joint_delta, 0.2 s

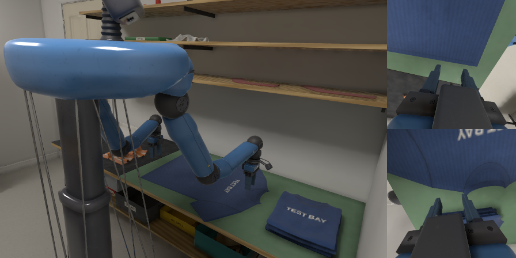R joints 16 24 83 0 -108 -106, 556 -356 123, 0 0 -100, 100 0 0, 50. L joints 6 21 88 0 -110 -96, 555 268 123, 0 0 -100, -100 -1 0, 52. Torso joints 735. Base. Camera -564 -705 758, 81 51 -30, 54 -84 4

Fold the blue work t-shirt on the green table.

R500502508500490500500 L500504508500489500500 T475 B500500500
